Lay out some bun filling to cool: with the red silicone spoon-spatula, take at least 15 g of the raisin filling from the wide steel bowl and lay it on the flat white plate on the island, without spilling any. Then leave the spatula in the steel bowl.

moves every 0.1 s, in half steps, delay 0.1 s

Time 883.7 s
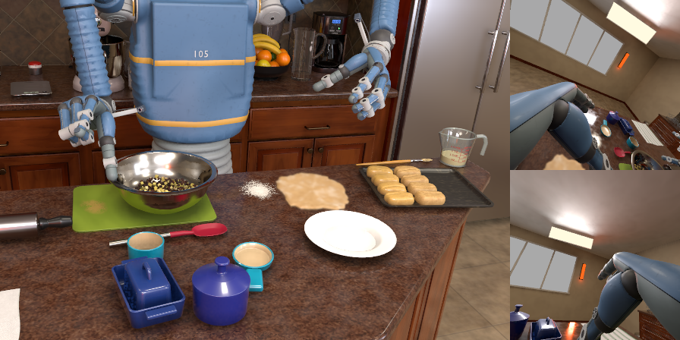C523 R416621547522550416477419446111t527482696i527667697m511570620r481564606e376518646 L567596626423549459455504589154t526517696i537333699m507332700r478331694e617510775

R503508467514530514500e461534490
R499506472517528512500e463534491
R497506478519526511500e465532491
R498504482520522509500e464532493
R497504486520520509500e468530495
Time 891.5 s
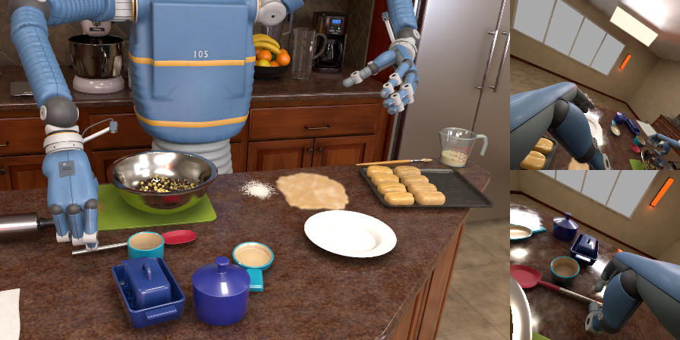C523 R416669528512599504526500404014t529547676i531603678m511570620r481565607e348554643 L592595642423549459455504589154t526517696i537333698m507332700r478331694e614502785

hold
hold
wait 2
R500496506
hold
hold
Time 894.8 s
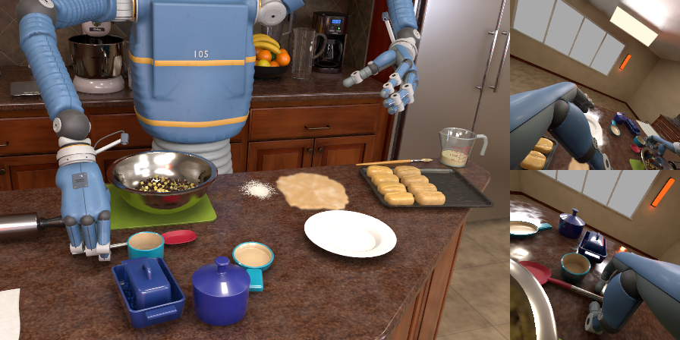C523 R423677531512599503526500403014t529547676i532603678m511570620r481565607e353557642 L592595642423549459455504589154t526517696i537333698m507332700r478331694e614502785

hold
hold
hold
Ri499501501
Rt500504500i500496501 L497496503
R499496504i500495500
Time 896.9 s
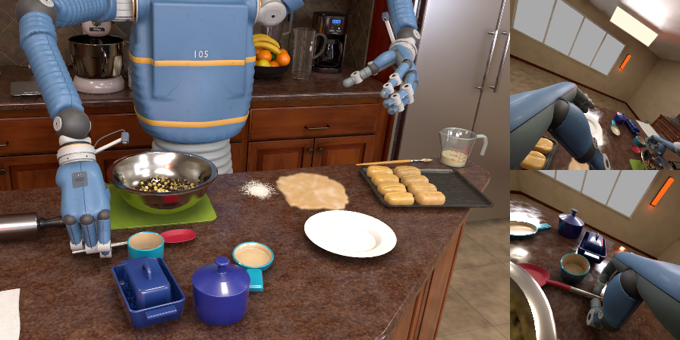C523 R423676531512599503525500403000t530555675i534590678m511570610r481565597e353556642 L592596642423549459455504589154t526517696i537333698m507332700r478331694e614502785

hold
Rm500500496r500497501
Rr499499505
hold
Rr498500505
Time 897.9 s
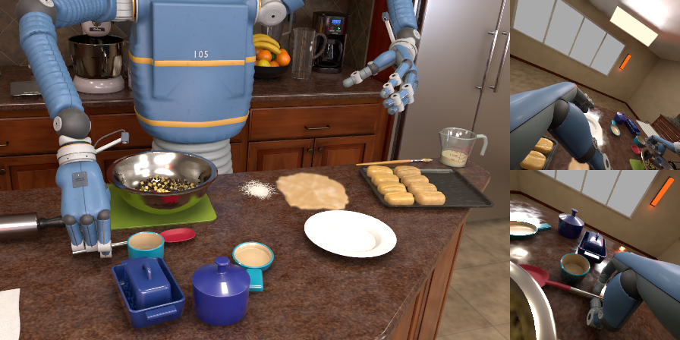C523 R423676531512599503525500403000t530555675i534590678m511570604r478564608e353556642 L592596642423549459455504589154t526517696i537333698m507332700r478331694e614502785

Rr500501506
Rr500501506
Rr500501506
hold
hold
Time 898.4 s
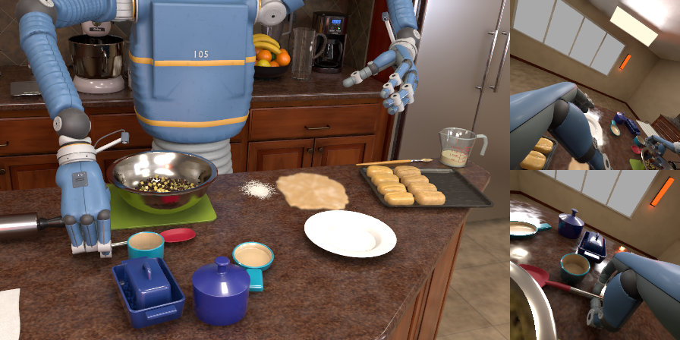C523 R423676531512599503525500403000t530555675i534590678m511570604r478566617e353556642 L592596642423549459455504589154t526517696i537333698m507332700r478331694e614502785

Rr502496499
Rr501502506
Rr501502506
Rr501502506
Rr501502505
Rr501501505
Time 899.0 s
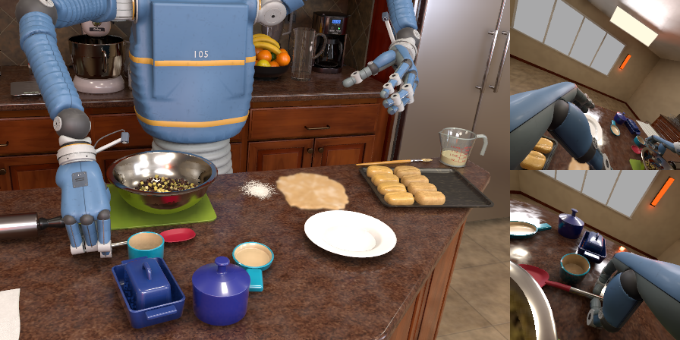C523 R423676531512599503525500403000t530555675i534590678m511570604r480566623e353556642 L592596642423549459455504589154t526517696i537333698m507332700r478331694e614502785

Rr500501504
Rr500500503
hold
hold
Rr501495500
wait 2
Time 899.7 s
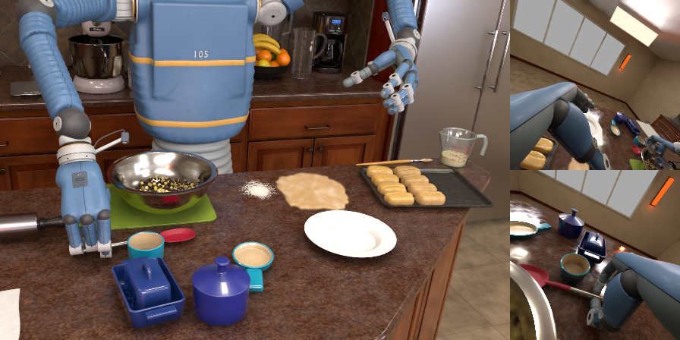C523 R423676531512599503525500403000t530555675i534590678m511570604r481565629e353556642 L592596642423549459455504589154t526517696i537333698m507332700r478331694e614502785

Rr501495499
hold
Rr501495499
hold
hold
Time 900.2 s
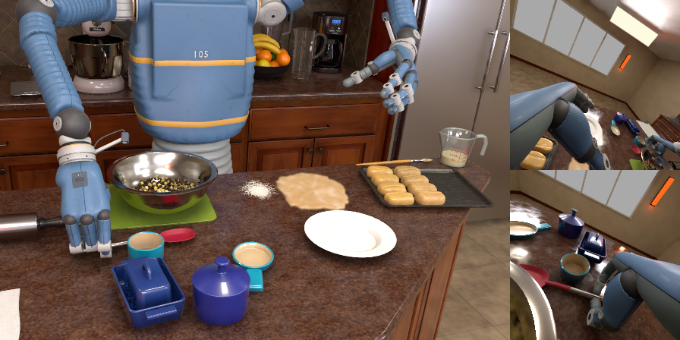C523 R423676531512599503525500403000t530555675i534590678m511570604r482558628e353556642 L592596642423549459455504589154t526517696i537333698m507332700r478331694e614502785

hold
R498494506
R498488506
R495476502
R493462502
R490442498
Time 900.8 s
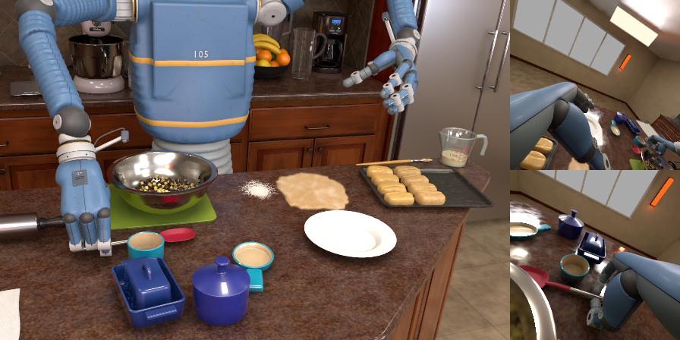C523 R422674531512599503525500403000t530555675i534590678m511570604r482557628e352554642 L592596642423549459455504589154t526517696i537333698m507332700r478331694e614502785

R490426498
R491410495
R496402492
R499394491
R501392492
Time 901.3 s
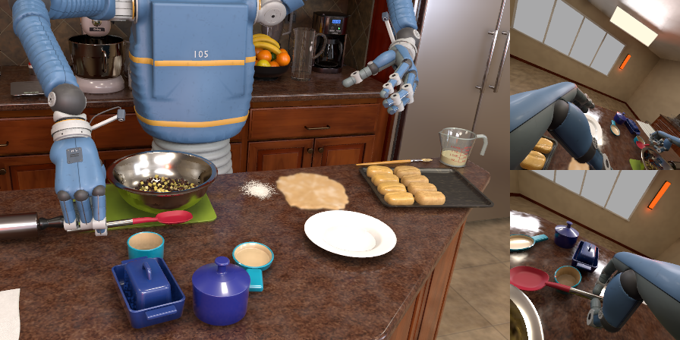C523 R421657529512599502525499403000t530555676i534590678m511570604r482557628e348547644 L592596642423549459455504589154t526517696i537333698m507332700r478331694e614502785

R501396496
R500404500
R499426502
R499446502
R499468502
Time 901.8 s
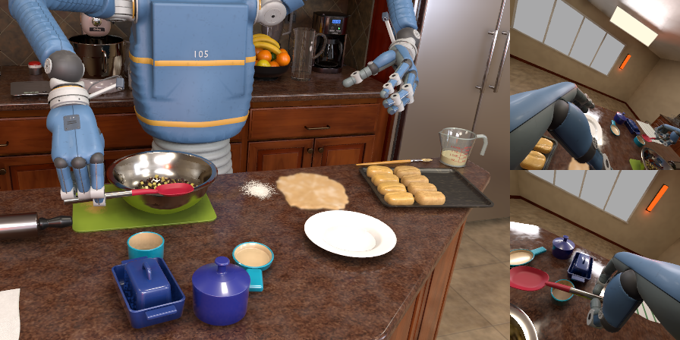C523 R422639528512599503525500403000t530555675i534590678m511570604r482557628e346539646 L592595642423549459455504589154t526517696i537333698m507332700r478331694e614502785

hold
hold
hold
R492488516499502504500
R484478532497504509500e504466506
R474458561495506519500e498428518
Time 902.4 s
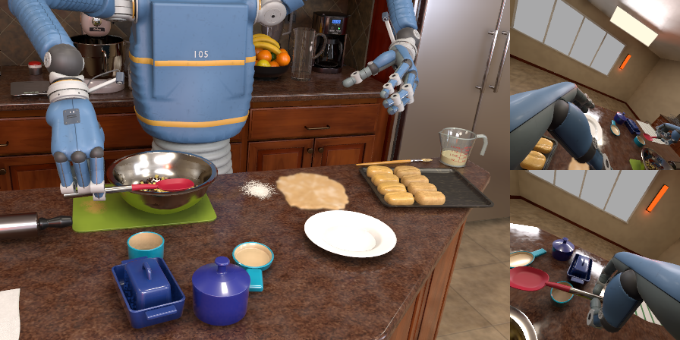C523 R421637528511599503525500403000t530555675i534590678m511570604r482557628e345536647 L592596642423549459455504589154t526517696i537333698m507332700r478331694e614502785

R467442584492508527500
R462430603492512533500
R459426613493514538500
R461430613494514540500
R462440612496514541500
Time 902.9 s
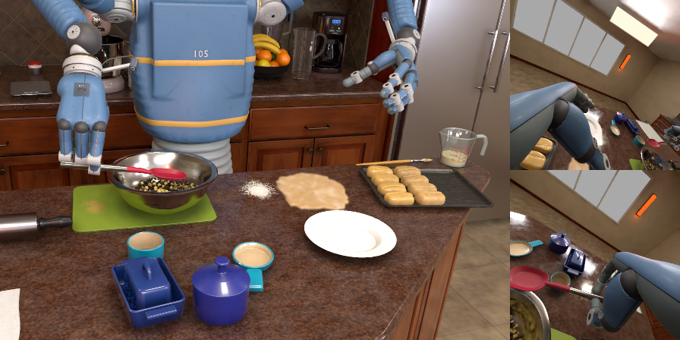C523 R414625546492599494517496402000t530555675i534590678m511570604r482557628e340513656 L592595642423549459455504589154t526517696i537333698m507332700r478331694e614502785

R461456607497516544500
R461472603499516544500
R459486600498516546500
R463494597496516545500e588458498
R467500597496518547500e601468490
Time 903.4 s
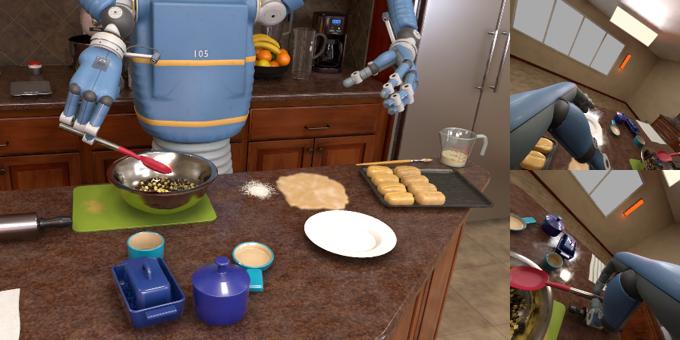C523 R405618568463592491508493401000t530555675i534590678m511570604r482557628e349498662 L592596642423549459455504589154t526517696i537333698m507332700r478331694e614502784

R472506594494518547500
R481512589495516543500
R488522579496514539500
R497534561498512529500
R507548541500508519500
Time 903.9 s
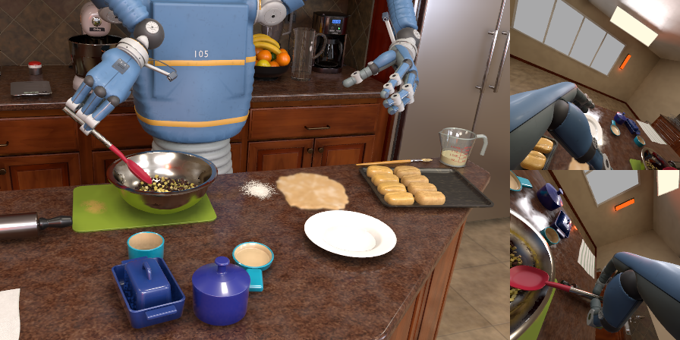C523 R399620585438578490500487401000t530555675i534590678m511570604r482557628e369494660 L592596642423549459455504589154t526517696i537333698m507332700r478331694e614502784

R515558524
R519562513503502499500
R521558508505502491500
R521552506504500484500
R521544506503500480500e482536481
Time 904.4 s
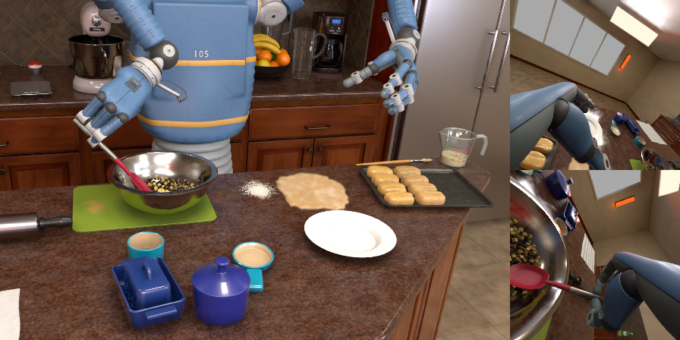C523 R403632590435575493497488401000t530555675i534590678m511570604r482557628e378501654 L592596642423549459455504589154t526517696i537333698m507332700r478331694e614502785

R523538506503500475500
R526534505503500475500
R528532506503500474500
R530528505503500475500
R530524505503500475500
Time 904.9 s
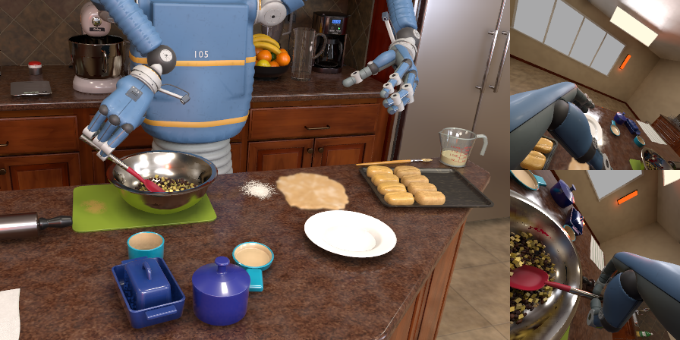C523 R409640590448585495495491401000t529555675i534590679m511570604r482557628e371506652 L592595642423549459455504589154t526517696i537333698m507332700r478331694e614502784

R530520505502498477500
R528516506501498479500
R525512507501500479500
R523508506503500480500
R519506505503500480500
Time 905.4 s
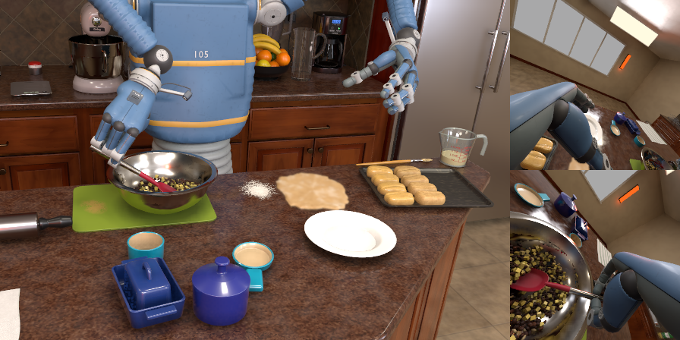C523 R416645591461592496494493400000t529555675i534590679m511570604r482557628e366508652 L592596642423549459455504589154t526517696i537333698m507332700r478331694e614502784

R516504504502500482500
R514502503501500481500
R509500503501500481500
R505498504502500482500
R503498503502500482500
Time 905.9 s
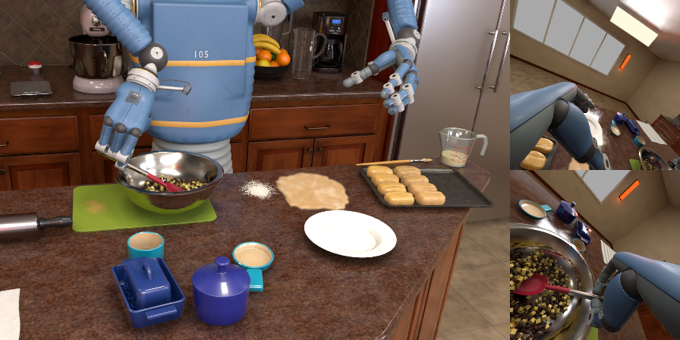C523 R421646592473596497493495400000t529555675i534590679m511570604r482557628e359509652 L592596642423549459455504589154t526517696i537333698m507332700r478331694e614502784

R497498501502500482500
R494498500502500482500r500495499
R483496500501500479500
R475496499503500475500r499495499e419528513
R465496498503500474500r500496500
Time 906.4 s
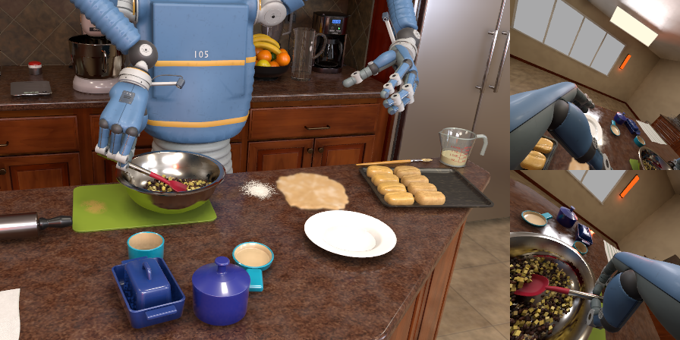C523 R421647592485599499493498400000t529555676i534590679m511570604r482552627e347512654 L592596642423549459455504589154t526517696i537333698m507332700r478331694e614502784

R458496498504500472500r500498501
R452494497502500471500r501500504
R450490497502500471500
R448486496501500473500
R446480495503500474500
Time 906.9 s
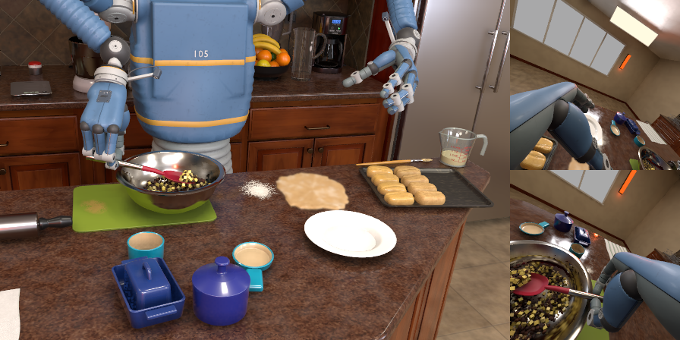C523 R413646591505600501494501400000t529555676i534590679m511570604r483550630e324518663 L592596642423549459455504589154t526517696i537333698m507332700r478331694e614502784

R450476497503500475500
R455474496502502477500e423534547
R465476498502502482500
R475480499500502487500
hold
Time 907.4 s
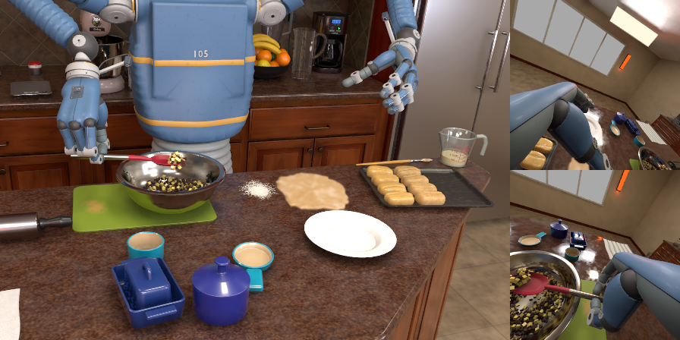C523 R405642590521598503494504400000t529555676i534590679m511570604r483551630e307524674 L592595642423549459455504589154t526517696i537333698m507332700r478331694e614502784

hold
R499496502501500498500
hold
hold
hold
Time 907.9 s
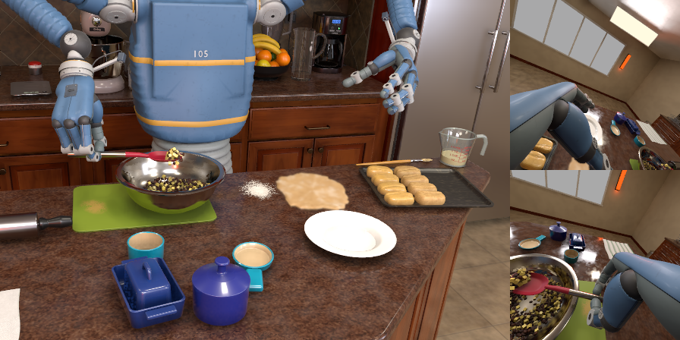C523 R404641590523597503494504400000t529555676i534590679m511570604r483551630e306525675 L592596642423549459455504589154t526517696i537333698m507332700r478331694e614502784

hold
hold
hold
hold
hold
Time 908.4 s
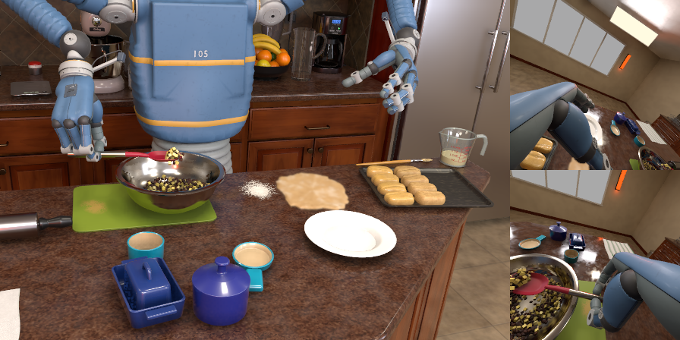C523 R404641590523597503494504400000t529555676i534590679m511570604r483551630e306525675 L592595642423549459455504589154t526517696i537333698m507332700r478331694e614502784

R504496501501500498500
R511494498499500496500
R526492492500500494500
R544492484498498493500
R567492473498498493500
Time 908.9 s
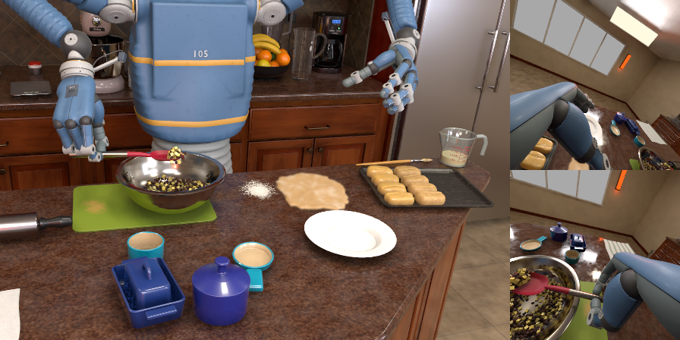C523 R407641589525597503494505400000t529555676i534590679m511570604r483551630e308524672 L592595642423549459455504589154t526517696i537333698m507332700r478331694e614502784

R589492466498496493500
R605494457499494496500e600484430
R617496453499492496500e614488426
R623496449497492497500e622492427
R625496448497492497500e628502429
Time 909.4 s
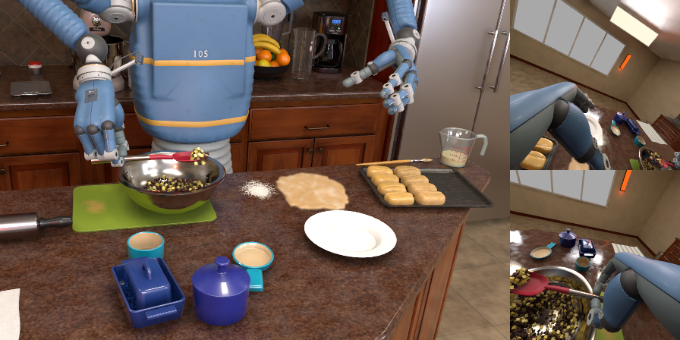C523 R427641580527596505498506400000t529555676i534590679m511570604r483551630e328520660 L592596642423549459455504589154t526517696i537333698m507332700r478331694e614502784

R627496448496494499500e628506436
R625496448496494499500
R625496448494492498500
R626496446495492496500
R626498446495492496500
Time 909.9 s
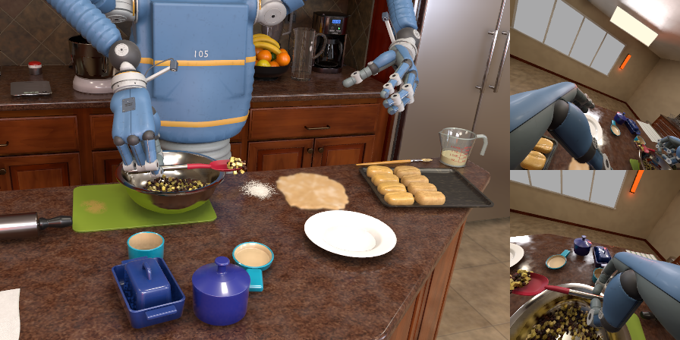C523 R454641569527596507504506400000t529555676i534590679m511570604r483551630e354520649 L592596642423549459455504589154t526517696i537333698m507332700r478331694e614502785

R626496446495494496500
R624496447494494498500
R626496446494494498500
R626496446495494496500
R624496447495494496500
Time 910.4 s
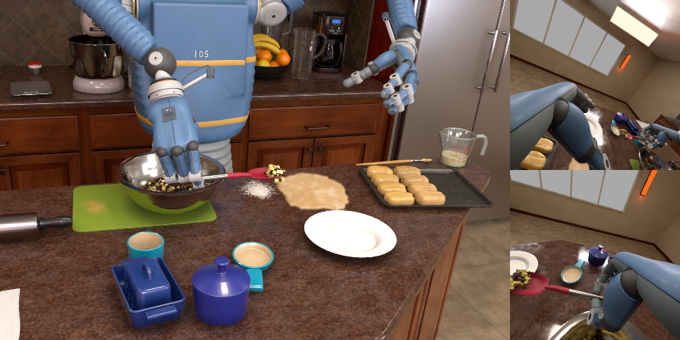C523 R481641557526596508510506401000t529555676i534590679m511570604r483551630e379528643 L592596642423549459455504589154t526517696i537333698m507332700r478331694e614502785

R611496451493494495500
R596496458
R571496468493498495500
R549496477495498496500
hold
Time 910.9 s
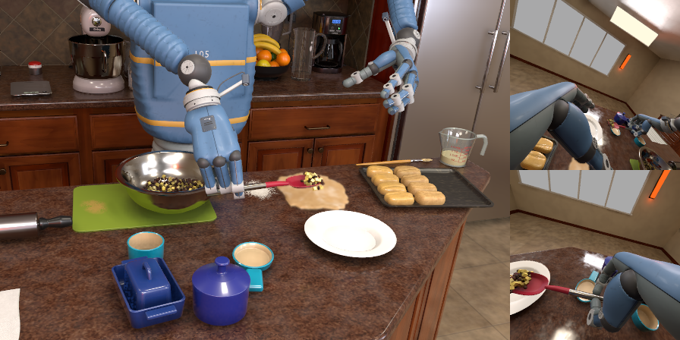C523 R503642548526596509514505401000t529555676i534590679m511570604r483551630e397539641 L592596642423549459455504589154t526517696i537333698m507332700r478331694e614502785

hold
hold
hold
hold
R499496502498500499500
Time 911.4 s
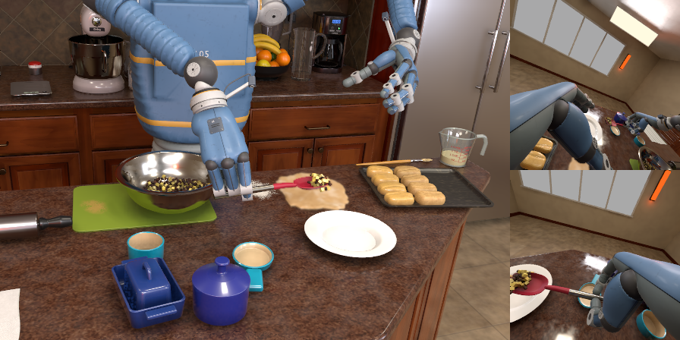C523 R505642547527596508515504401000t529555676i534590679m511570604r483551630e398539641 L592595642423549459455504589154t526517696i537333698m507332700r478331694e614502785

hold
R499494504
hold
hold
R504498501496498499500
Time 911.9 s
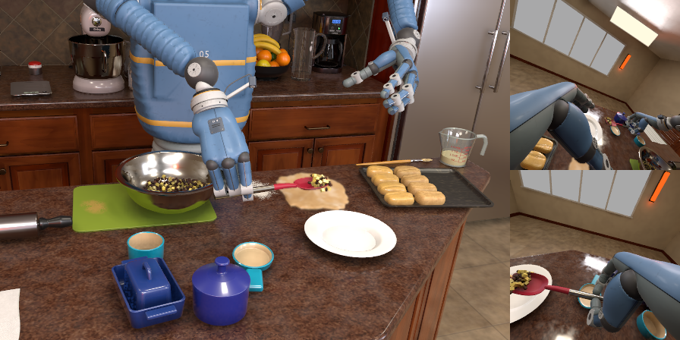C523 R505642547527596507515503401000t529555676i534590679m511570604r483551630e398539641 L592596642423549459455504589154t526517696i537333698m507332700r478331694e614502785

R516504497492496497500
R537514492488492498500
R556526486482490498500
R577536481475486497500
R589540477471484498500
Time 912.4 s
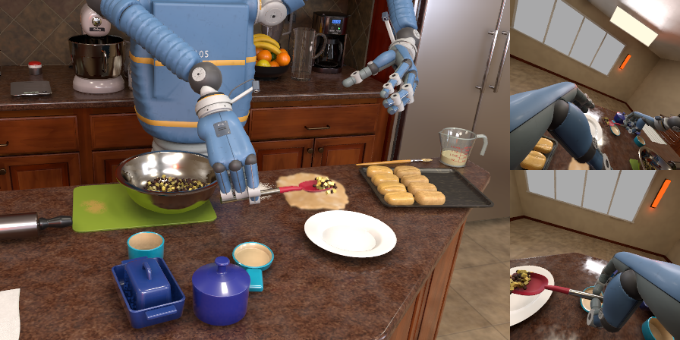C523 R512645544527596502520496402000t529555676i534590679m511570604r483551630e406544642 L592596642423549459455504589154t526517696i537333698m507332700r478331694e614502785

R590536475467482498500
R584528473463482497500
R569514474458482498500
R556502476458482498500
R541490481460482498500
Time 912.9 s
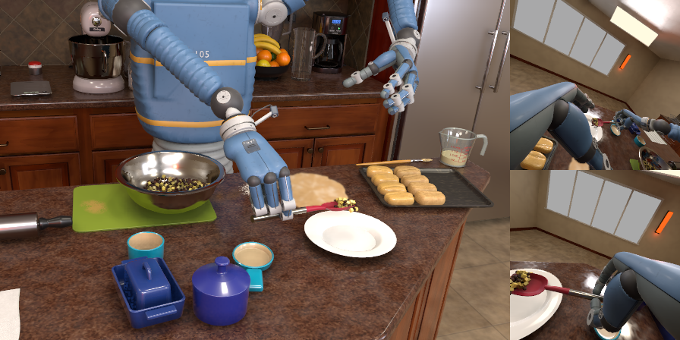C523 R529652537528595483533474409000t529555676i534590679m511570604r483551630e421555645 L592596642423549459455504589154t526517696i537333698m507332700r478331694e614502785

R530486487464484500500e539548516 Le500506477
R523484489466486500500
R520486492468486501500
R520486492468486499500
R520482492468484499500
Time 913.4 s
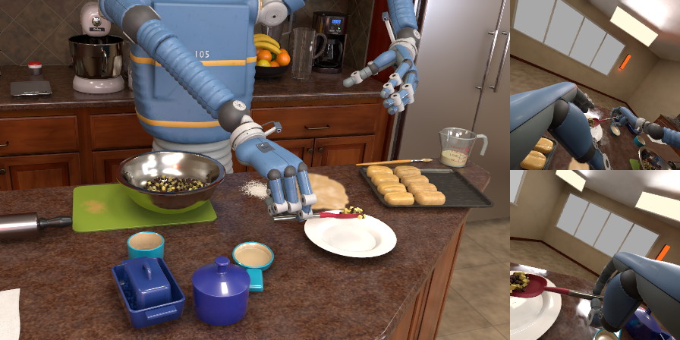C523 R538649532529588464544454423000t529555676i534590679m511570604r483551630e423562646 L592596642423549459455504589154t526517696i537333698m507332700r478331694e614502785

R519480494466484500500
R519474494464484500500
R518468496461484501500
R518460498459482502500
R518454502456482505500
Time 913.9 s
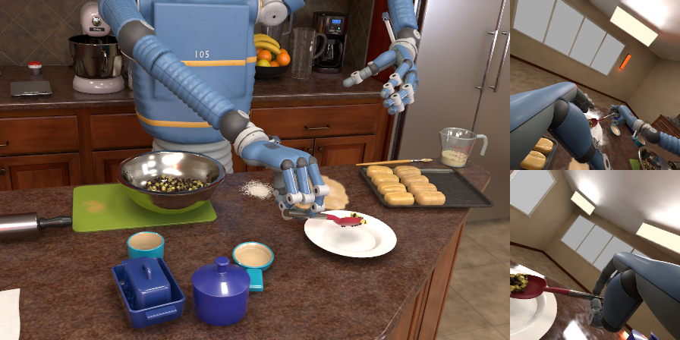C523 R543645529532578446553438442000t529555676i534590679m511570604r483551630e420573646 L592596642423549459455504589154t526517696i537333698m507332700r478331694e614502785

R518450509453482506500
R518448515453484506500
R518448519453484506500
R519452524453484506500
R519454528455484507500e521534514
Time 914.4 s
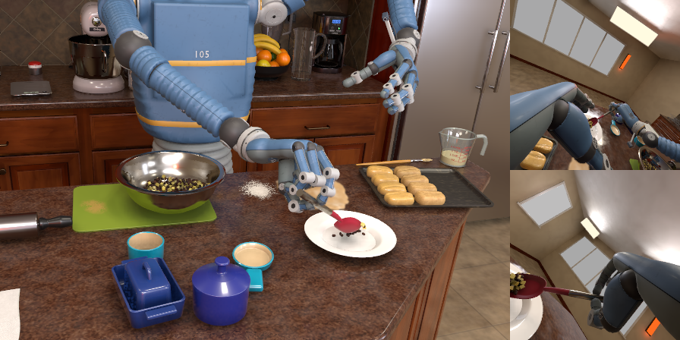C523 R548635529535559428563428471000t528555675i534590679m511570604r483551630e417579646 L592596642423549459455504589154t526517696i537333698m507332700r478331694e614502785

R519456535454484509500
R520456539455484511500
R522456544455486513500
R525456549455486513500
R527458554455488513500
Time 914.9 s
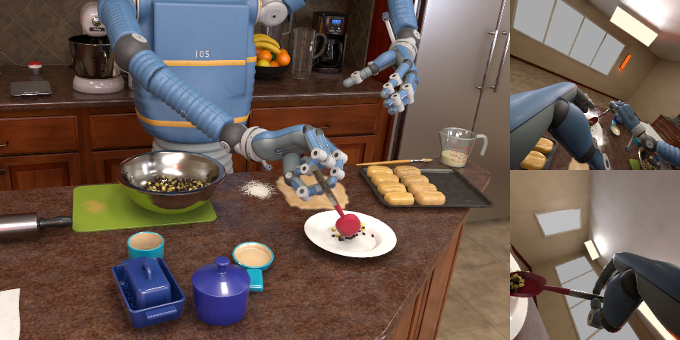C523 R553626535539537415571430502000t529555675i534590679m511570604r483551630e417579646 L592596642423549459455504589154t526517696i537333698m507332700r478331694e614502785

R526462556456488516500
R526466558456490516500
R526470558456490516500
R524478562456488516500e526510511
R522484561456488516500
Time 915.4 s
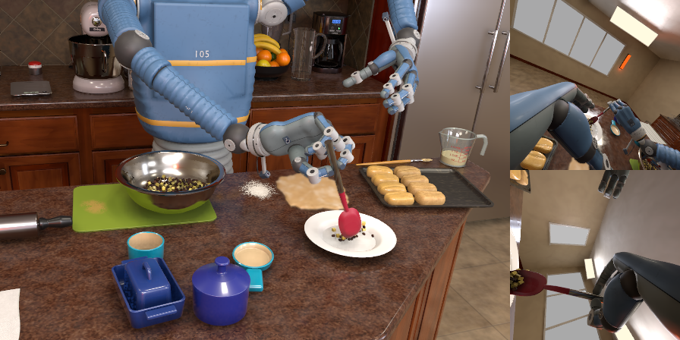C523 R560618546543513411577443529000t529555675i534590679m511570604r483551630e418577646 L592596642423549459455504589154t526517696i537333698m507332700r478331694e614502785

R522490563455490518500
R525492566455490518500
R528494570456490520500
R532496571458490523500
R533500574458492523500
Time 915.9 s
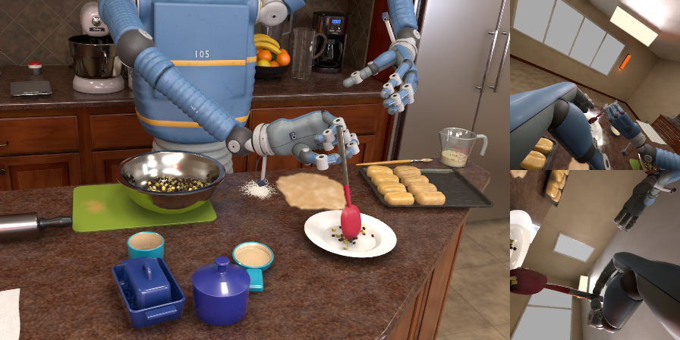C523 R566616559549491414580467549000t529555675i534590679m511570604r483551630e420575646 L592596642423549459455504589154t526517696i537333698m507332700r478331694e614502785

R535502574459492525500
R533510574459492525500
R531514573459492525500e534500512
R530520570459492525500e533502514
R528524570461492524500e535502515
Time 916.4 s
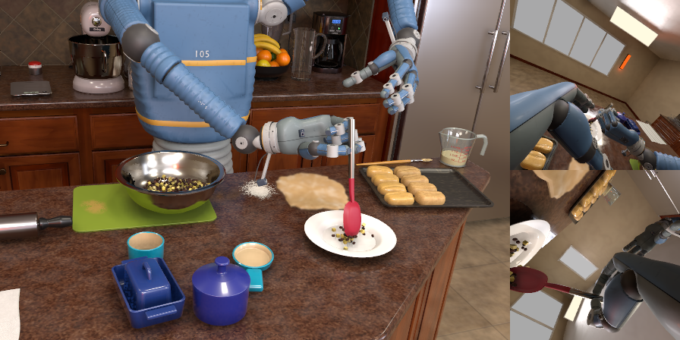C523 R574617574557475422581499559000t529555675i534590679m511570604r483551630e424572647 L592596642423549459455504589154t526517696i537333698m507332700r478331694e614502785

R524526564464494523500e535502515
R518526556469494521500e531506513
R514522543475496516500
R508514531483496513500
R504508518
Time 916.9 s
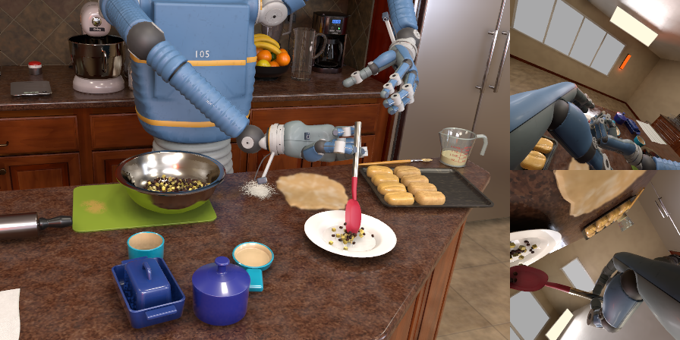C523 R580623586564466431577525559000t529555675i534590679m511570604r483551630e427571648 L592596642423549459455504589154t526517696i537333698m507332700r478331694e614502785

R498502510494498504500
hold
hold
hold
R495494502502500501500
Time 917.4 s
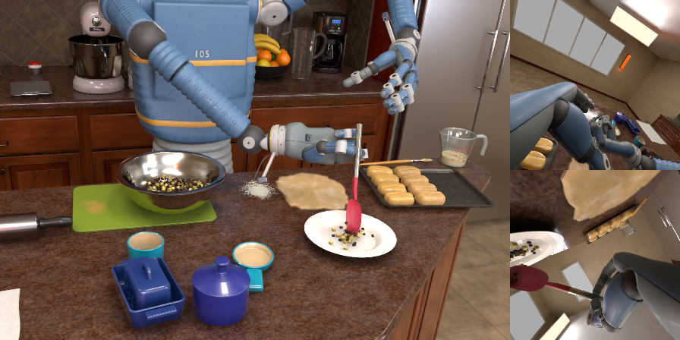C523 R581624588566465433575530559000t529555675i534590679m511570604r483551630e427571648 L592596642423549459455504589154t526517696i537333698m507332700r478331694e614502785

hold
hold
hold
R497496503
hold
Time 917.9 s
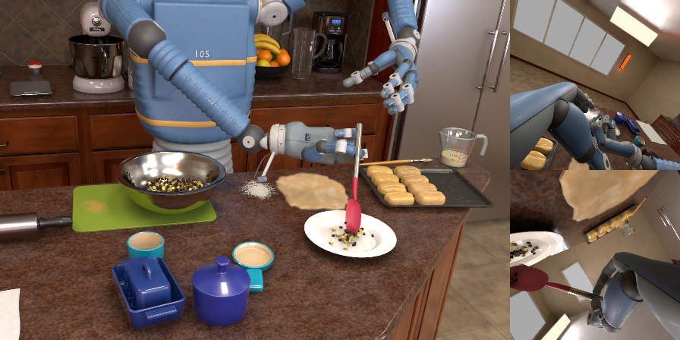C523 R581624588566466433575529559000t529555675i534590679m511570604r483551630e427570648 L592596642423549459455504589154t526517696i537333698m507332700r478331694e614502785

R497496503498500499500
hold
R496492501501500498500
R496486494505502498500
R493472485514506497500
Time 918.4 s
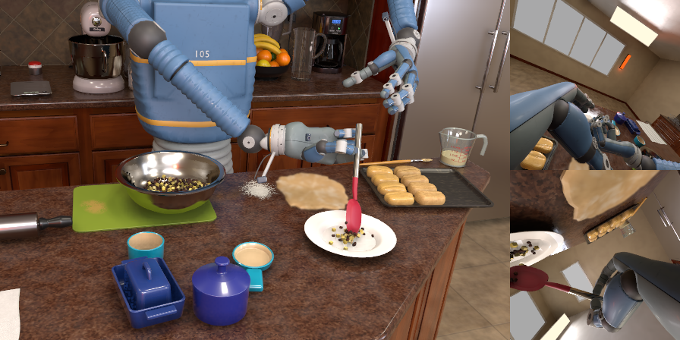C523 R581623588566466433575529559000t529555675i534590679m511570604r483551630e427570648 L592596642423549459455504589154t526517696i537333698m507332700r478331694e614502785

R489460471522508493500
R485448458531512490500
R483440447537514486500
R479438439542514485500
R475440435542516483500e491492497
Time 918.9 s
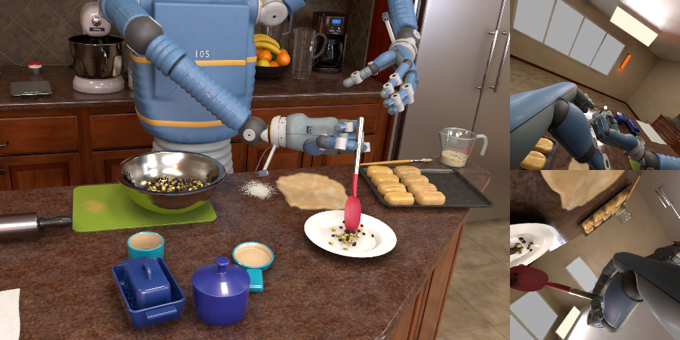C523 R579616579558476422581512557000t529555675i534590679m511570604r483551630e424565647 L592596642423549459455504589154t526517696i537333698m507332700r478331694e614502785

R471446432544516484500e489498496
R469452433544516484500
R468458431542516483500
R466462430542516483500
R463470431542516483500
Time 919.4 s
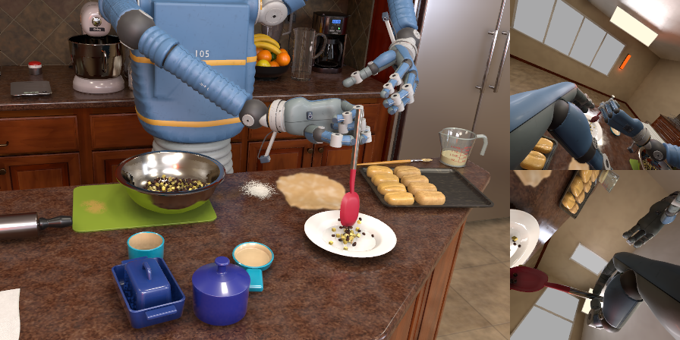C523 R573607563547497412587486547000t529555675i534590679m511570604r483551630e419562645 L592596642423549459455504589154t526517696i537333698m507332700r478331694e614502785

R459474430542516483500
R457480431542516483500
R456484435542516483500e502514501
R454488439542518483500
R451492442542518485500
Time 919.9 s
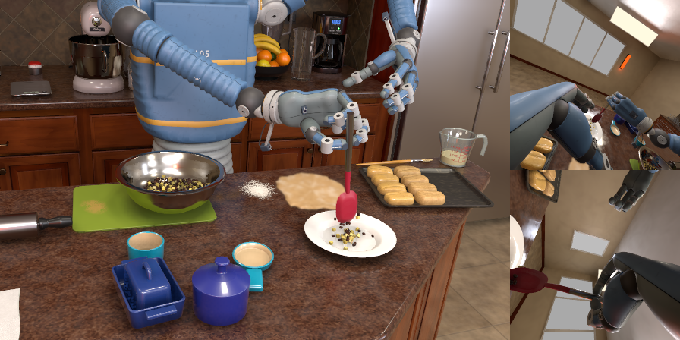C523 R564605547537521410589463528000t529555675i534590679m511570604r483551630e416560643 L592596642423549459455504589154t526517696i537333698m507332700r478331694e614502785

R444494448542522485500
R435492455539524486500
R429492466539526486500
R425490471536528488500
R422492476538530488500e501450503
